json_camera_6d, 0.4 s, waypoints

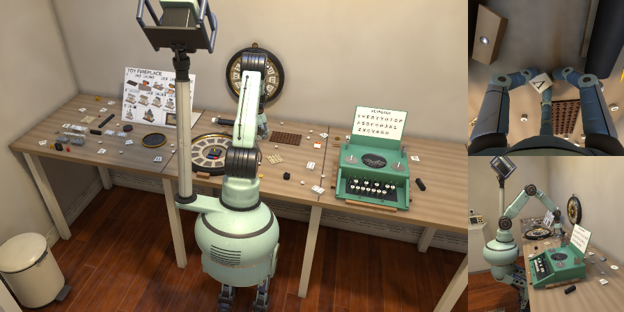R 122 -109 1905, 1 76 65, 76 -43 49, 33, tips 0 -25 148, 18 11 146, -23 15 147. Base. Camera 1858, -2 -80 -60
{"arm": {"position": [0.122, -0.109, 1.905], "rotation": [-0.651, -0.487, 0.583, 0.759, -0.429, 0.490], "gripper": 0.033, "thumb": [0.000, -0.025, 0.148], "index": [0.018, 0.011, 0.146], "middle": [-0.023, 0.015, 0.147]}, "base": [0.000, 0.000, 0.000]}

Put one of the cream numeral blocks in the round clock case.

{"arm": {"position": [0.122, -0.109, 1.905], "rotation": [-0.651, -0.487, 0.582, 0.759, -0.429, 0.489], "gripper": 0.013, "thumb": [0.000, -0.016, 0.145], "index": [0.012, 0.008, 0.144], "middle": [-0.014, 0.006, 0.143]}, "base": [0.000, 0.000, 0.000]}
